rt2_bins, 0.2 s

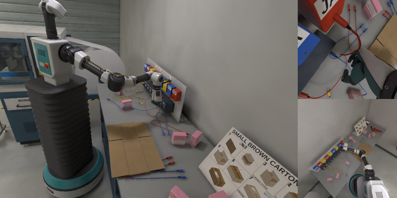R 359 -647 127, 39 43 -82, -52 -63 -58, 14, tips 17 26 107, 17 68 108, 6 43 74, -10 40 66, -22 39 59. Base. Camera -700 -1125 764, 79 40 -47, 50 -86 9

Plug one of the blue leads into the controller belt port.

0 113 153 147 174 129 149 217 128 128 128 128 128 128 128 128 128 128 128 128 128 128 128 128 128 128
